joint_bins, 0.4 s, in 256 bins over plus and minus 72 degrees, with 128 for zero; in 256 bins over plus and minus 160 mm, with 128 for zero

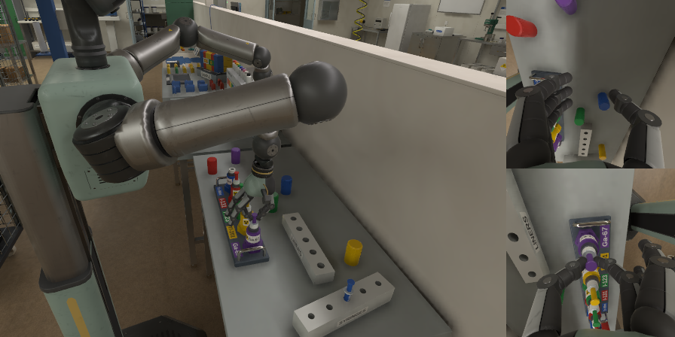R joints 111 28 -122 122 -61 11 10, 401 -120 146, -11 2 -99, -98 17 12, 6, tips 0 -13 144, 23 77 145, 0 11 146, -23 78 145. L joints 115 33 -129 80 -69 25 -54, 621 298 219, 1 0 -100, 99 -13 1, 56, tips 0 38 145, 23 -36 147, 0 -36 147, -23 -36 147. Torso joints 823. Base. Camera 85 -775 721, 37 79 -49, 91 -41 2

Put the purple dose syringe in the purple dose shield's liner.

128 128 128 128 128 128 128 196 128 78 135 128 126 130 128 179 136 128 126 129 128 128 128 128 128 128 128 112 128 128 128 128 128 128 128 128 128 128 128 128 128 128 128 128
